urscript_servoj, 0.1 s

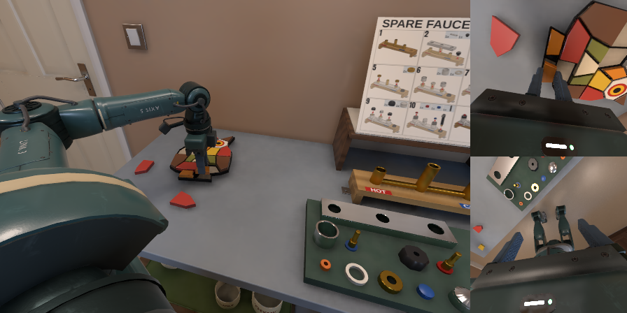R joints 145 20 -104 90 -39 97 -113, 349 -46 352, 0 0 -100, 0 -100 0, 110. L joints 77 87 -77 100 -90 89 -38, 384 488 52, 1 -1 -100, 77 63 0, 23. Torso joints 340. Base. Head 45 34. Camera 92 62 436, 58 58 -57, 71 -71 0
servoj([2.5347, 0.3412, -1.8160, 1.5762, -0.6738, 1.6948, -1.9655]) # right
rq_move(0) # right
servoj([1.3436, 1.5202, -1.3493, 1.7467, -1.5750, 1.5564, -0.6587]) # left
rq_move(202) # left
set_torso([0.340])
set_base([0.000, 0.000, 0.0000])
set_head([0.7851, 0.6015])

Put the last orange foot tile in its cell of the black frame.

servoj([1.3377, 1.5201, -1.3528, 1.7463, -1.5768, 1.5469, -0.6592]) # left
rq_move(213) # left
